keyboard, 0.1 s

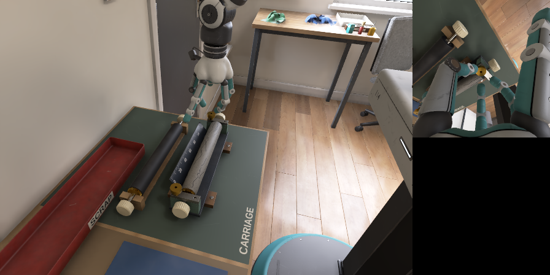R 32 386 651, 0 100 0, 96 0 -29, 34, tips 0 -24 144, 111 -36 131, 15 21 145, -15 21 145, -111 -36 131. Base. Camera 495, 3 61 79, 100 -4 0

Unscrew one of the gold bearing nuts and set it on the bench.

> f5 s1 x1 thumb 0 3 -2 index -1 1 1 middle -2 -2 -2 ring 2 -3 -2 little 1 0 1
